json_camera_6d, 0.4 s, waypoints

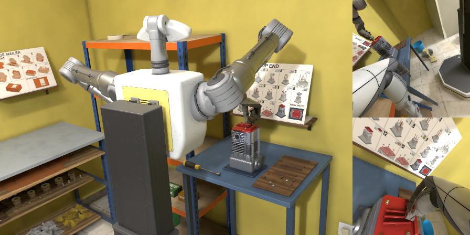R 378 27 1665, 13 97 22, 91 -21 36, 0, tips 18 42 122, 19 59 123, 7 49 68, -11 46 60. L -135 178 1747, 8 95 31, -93 -4 36, 74, tips 9 10 133, 16 -112 134, 6 -47 81, -11 -43 72. Base. Camera 817, -8 -95 -31
{"right": {"position": [0.378, 0.027, 1.665], "rotation": [-0.391, -0.152, 0.908, 0.911, -0.207, 0.358], "gripper": 0.000, "thumb": [0.018, 0.042, 0.122], "index": [0.019, 0.059, 0.123], "middle": [0.007, 0.049, 0.068], "ring": [-0.011, 0.046, 0.060]}, "left": {"position": [-0.135, 0.178, 1.747], "rotation": [-0.356, 0.321, -0.878, -0.931, -0.044, 0.362], "gripper": 0.074, "thumb": [0.009, 0.010, 0.133], "index": [0.016, -0.112, 0.134], "middle": [0.006, -0.047, 0.081], "ring": [-0.011, -0.043, 0.072]}, "base": [0.000, 0.000, 0.000]}

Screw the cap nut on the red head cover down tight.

{"right": {"position": [0.377, 0.030, 1.669], "rotation": [-0.064, -0.204, 0.977, 0.988, -0.149, 0.034], "gripper": 0.000, "thumb": [0.022, 0.066, 0.110], "index": [0.023, 0.041, 0.113], "middle": [0.007, 0.049, 0.069], "ring": [-0.011, 0.047, 0.061]}, "left": {"position": [-0.135, 0.178, 1.748], "rotation": [-0.356, 0.320, -0.878, -0.931, -0.043, 0.362], "gripper": 0.074, "thumb": [0.009, 0.010, 0.133], "index": [0.017, -0.113, 0.134], "middle": [0.006, -0.047, 0.081], "ring": [-0.011, -0.043, 0.072]}, "base": [0.000, 0.000, 0.000]}
